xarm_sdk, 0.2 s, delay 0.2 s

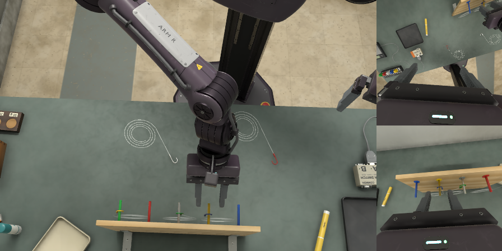R 580 130 230, 54 24 -81, 40 -92 0, 42. L 359 336 468, 0 0 -100, 0 -100 0, 110. Camera 700 132 1028, -31 -15 -94, -43 90 0
right.set_servo_cartesian([580.2, 130.5, 229.9, -179.8, -36.0, 23.4])
right.set_gripper_position(328)
left.set_servo_cartesian([359.1, 336.4, 468.0, 179.9, 0.1, 0.0])
left.set_gripper_position(850)

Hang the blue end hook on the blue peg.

right.set_servo_cartesian([589.0, 133.7, 217.7, -180.2, -35.9, 23.3])
right.set_gripper_position(297)
left.set_servo_cartesian([359.3, 336.1, 467.8, 180.0, 0.1, 0.0])
